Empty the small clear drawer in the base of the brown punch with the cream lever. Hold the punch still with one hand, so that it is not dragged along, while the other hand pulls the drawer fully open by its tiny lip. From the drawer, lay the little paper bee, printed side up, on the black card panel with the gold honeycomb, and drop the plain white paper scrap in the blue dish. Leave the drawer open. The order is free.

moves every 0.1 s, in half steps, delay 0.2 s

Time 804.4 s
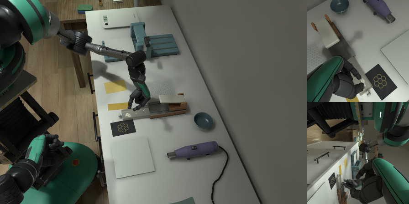C553 R444686339562564545449490586014t515526625i515567625m506543574r490540566l479539560e350675286 L494726407446576465419441498002t515465624i516441625m507457574r490460566l479461560e434696473

L503512498506502506500
L502510499
L502506499504500502500
L500504500
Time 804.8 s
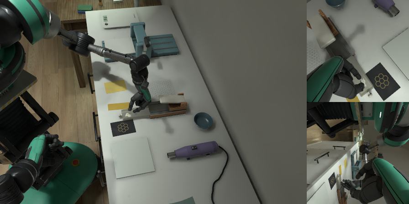C553 R444686339562564545449490586014t515526625i515567625m506543574r490540566l479539560e350675286 L494729407442575469422438497002t515465624i516441625m507457574r490460566l479461560e437696471

hold
L500500500
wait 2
Lm499502492r500502494l501501495
hold
Lm499502493r500502494
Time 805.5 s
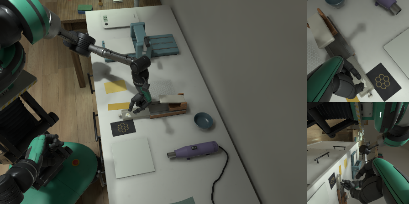C553 R444686339562564545449490586014t515526625i515567625m506543574r490540566l479539560e350675286 L494729407441575470422438496001t515465624i516441625m507457574r490460566l479461560e437696471

Lm499502496l500501498
hold
hold
hold
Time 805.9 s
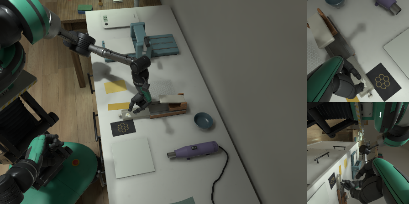C553 R444686339562564545449490586014t515526625i515567625m506543574r490540566l479539560e350675286 L494729407441575470422438496000t515465624i516441625m506459565r490462559l479462555e437696471

hold
hold
L496510498498500501500
L493520495
L493522495
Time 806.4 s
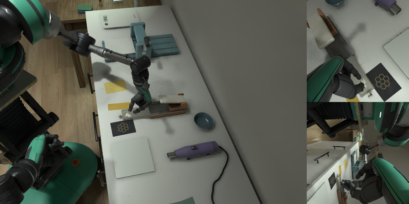C553 R444686339562564545449490586014t515526625i515567625m506543574r490540566l479539560e350675286 L494730407441575470422437496000t515465624i516441625m505460564r490462559l479462554e437696471

L496518498
hold
hold
L500500500500502500500
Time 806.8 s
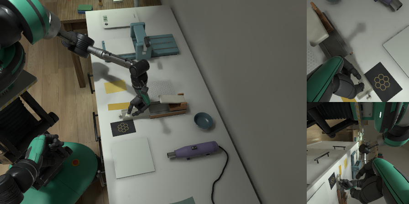C553 R444686339562564545449490586014t515526625i515567625m506543574r490540566l479539560e350675286 L493734406441575470422437496000t515465624i516441625m505460564r490462559l479462554e435697470

hold
L500498500500500500500
hold
L500500500
L500502500
